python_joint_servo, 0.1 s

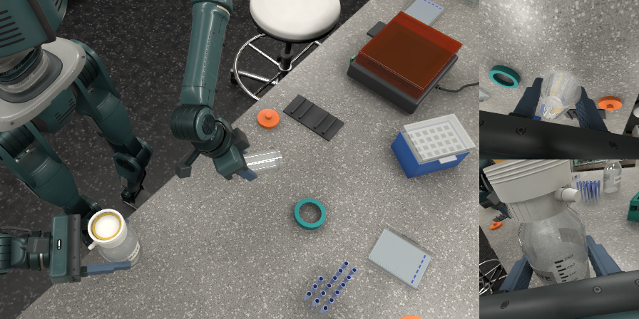R joints 22 76 -61 117 -102 -12 -18, 447 -217 997, 74 63 -24, 65 -76 -2, 68. L joints 94 4 -118 77 -106 77 -53, 551 58 975, 35 33 -88, -75 66 -5, 46. Torso joints 496. Base. Camera 746 -326 1743, -24 44 -87, 86 51 2
right.servo_j([0.379, 1.320, -1.066, 2.047, -1.784, -0.218, -0.311])
right.gripper.move(0.068)
left.servo_j([1.643, 0.077, -2.061, 1.336, -1.849, 1.347, -0.919])
left.gripper.move(0.046)
torso.move(0.496)
base.move(0.000, 0.000, 0.000)

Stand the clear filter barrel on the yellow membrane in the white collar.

right.servo_j([0.377, 1.321, -1.064, 2.050, -1.778, -0.218, -0.317])
right.gripper.move(0.059)
left.servo_j([1.651, 0.184, -1.975, 1.341, -1.727, 1.336, -0.947])
left.gripper.move(0.040)
